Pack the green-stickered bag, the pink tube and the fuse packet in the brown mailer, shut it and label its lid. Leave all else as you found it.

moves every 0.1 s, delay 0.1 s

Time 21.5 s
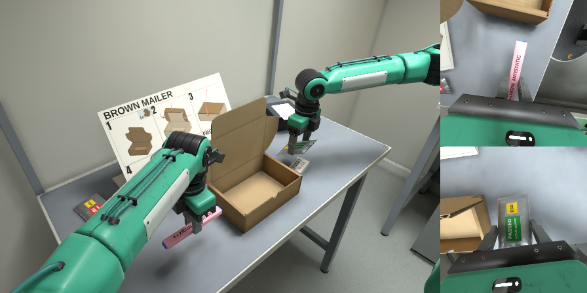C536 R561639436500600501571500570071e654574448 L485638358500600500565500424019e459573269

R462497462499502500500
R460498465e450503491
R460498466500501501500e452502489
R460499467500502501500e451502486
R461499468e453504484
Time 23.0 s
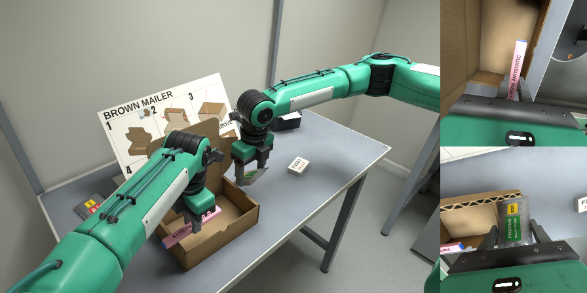C536 R521638400500600500575500566071e608577436 L485638358500600500565500424019e459573269

R500467495510503508500 L464499472
R496475492509502508500 L466499473e502495472
R486486487508501507500e486487493 L473499480
R478495482508501506500 L481498487
R473501476508500506500 L491499494
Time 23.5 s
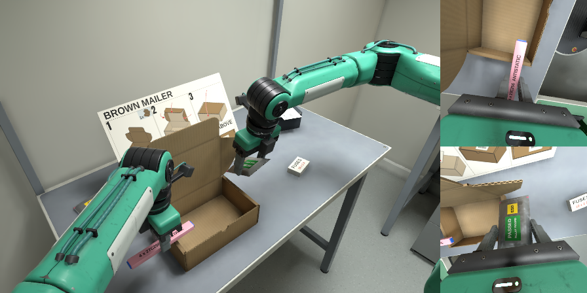C536 R518625397487598516578500563071e606568436 L468638346500600501565500424019e460571254

R471505474508500506500 L498499498
R471506474507500506500
R472505475507500506500
R478504480506500506500e476500479
R485503486504500504500
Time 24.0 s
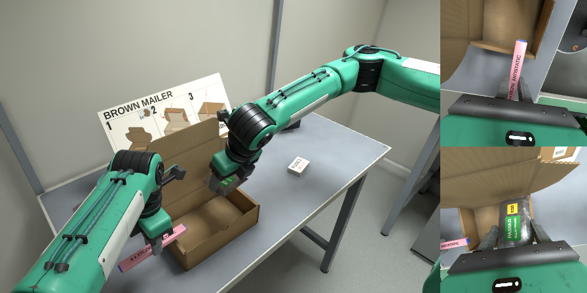C536 R502628383477593530578499563071e589568424 L465638344500600500565500424019e461571252

R493500493502500502500
hold
R502499500500499501500
R502499500
hold
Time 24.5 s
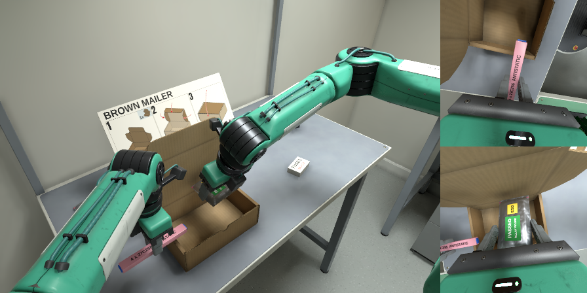C536 R498629379473591533578500563071e585568420 L465638344500600500565500424019e461570252

R501501500
R502516500
R502532500
R502540500e497522495
R502540500e498521495
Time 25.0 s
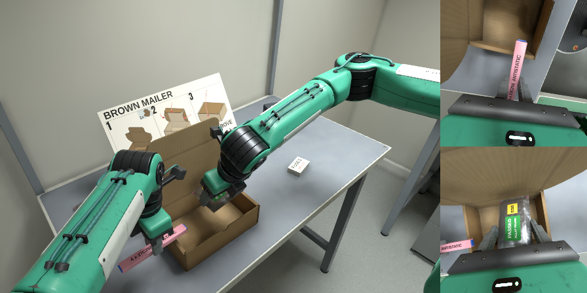C536 R498636379473591533578500563071e585572420 L465638344500600500565500424019e461570252

R502534500e498519495
R502527499
R501519500
R501514500
R502513500
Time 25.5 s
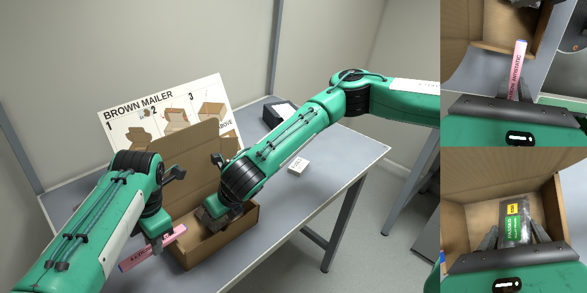C536 R498653379473591533578500563071e584581418 L465638344500600500565500424019e461570252

R502512500
hold
R501501500
hold
hold
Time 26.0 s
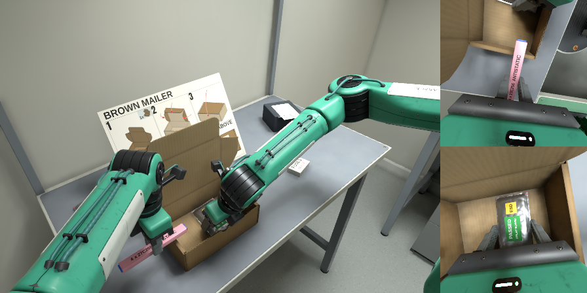C536 R498658380473591533578500563071e584585417 L465638344500600500565500424019e461570252

R502499500500500500515
hold
hold
hold
R501496501
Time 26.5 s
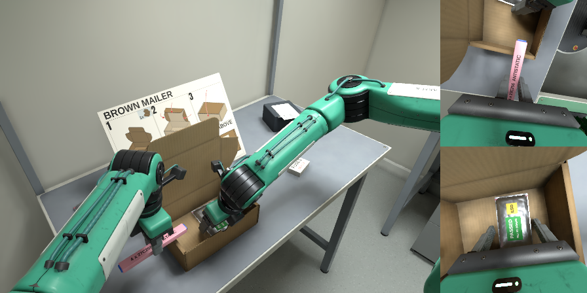C536 R498658380473591533578500563086e584585417 L465638344500600500565500424019e461570252

R499485505499500499500
R498474510497500498500e501485505
R502476517496499497500
R506485521496498496500
R510493520497498497500
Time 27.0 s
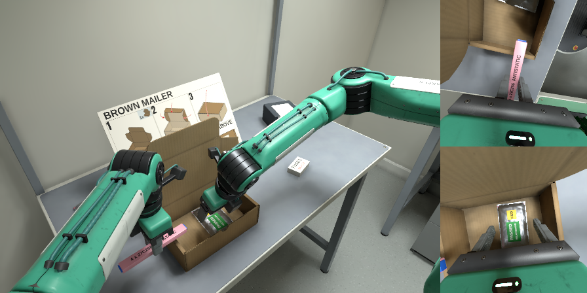C536 R497650384476592530577500563086e586580420 L465638344500600500565500424019e461570252

R513497516498499499500
R520498517
R527499520e523495519 L504499501
R533499524 L514499510
R534499526 L525498519
